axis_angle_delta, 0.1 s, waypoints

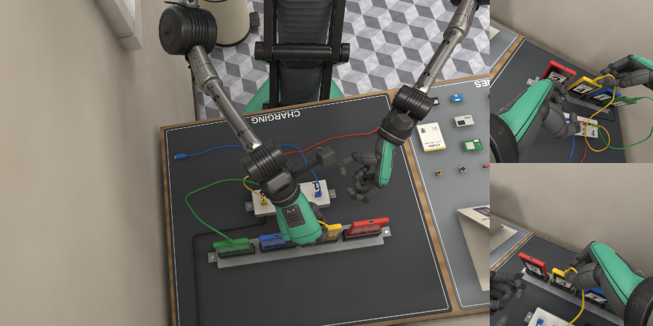R 596 64 189, -14 38 -91, 96 27 -3, 0, tips 15 38 124, 16 54 125, 7 45 63, -10 43 56, -22 41 51. L 490 104 157, 26 -86 -43, -80 -45 39, 13, tips 17 -27 107, 17 -67 108, 7 -43 74, -10 -40 66, -21 -39 60. Base. Camera 771 2 1021, -34 -13 -93, -10 99 -10

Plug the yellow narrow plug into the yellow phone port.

right position: 0.0 0.0 0.2; thumb: 0.3 2.6 -1.1; index: 0.5 -2.5 -1.2; middle: 0.0 0.0 0.0; ring: 0.0 0.0 0.0; little: 0.0 0.0 0.0
left position: 0.0 0.0 0.0; rotation: -0.06 -1.00 0.01 0.4; gripper: 1.3; thumb: 0.1 0.1 0.0; index: 0.0 0.0 -0.1; middle: 0.0 0.0 0.0; ring: 0.0 0.1 -0.1; little: 0.0 -0.1 -0.1
base: 0.0 0.0 0.0
